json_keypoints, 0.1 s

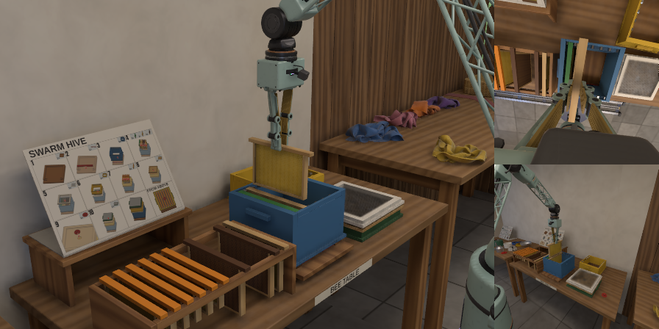R 726 40 379, -1 2 -100, 0 -100 -2, 19. Base. Camera -290 1264 874, 64 -69 -34, -73 -68 -1
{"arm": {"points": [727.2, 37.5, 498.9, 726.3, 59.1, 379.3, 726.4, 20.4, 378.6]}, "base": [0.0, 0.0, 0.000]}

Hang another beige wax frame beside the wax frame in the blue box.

{"arm": {"points": [731.1, 17.1, 499.0, 731.0, 27.1, 379.0, 731.1, 7.1, 379.0]}}
